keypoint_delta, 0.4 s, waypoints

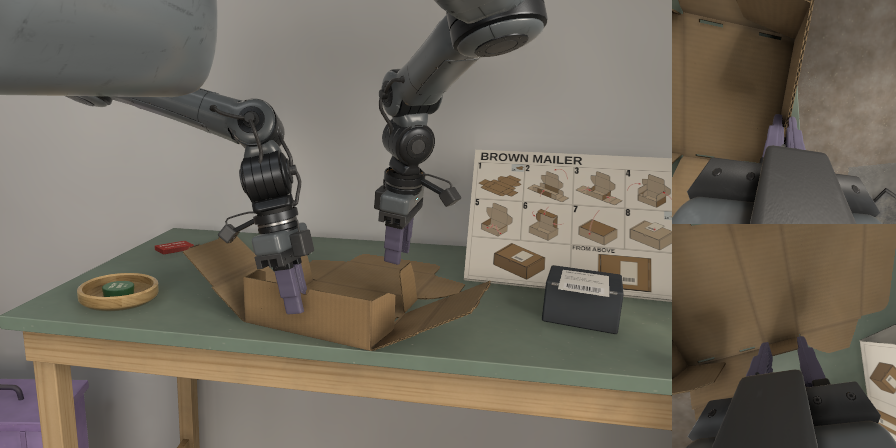R 117 270 951, -2 97 23, 43 -20 88, 38. L -56 323 814, 23 97 -11, -43 0 -90, 7. Base. Camera 376, 0 23 97, 100 -2 0

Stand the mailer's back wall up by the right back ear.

R524559493496511435545495533 L500500500502501505496501493 B500500500
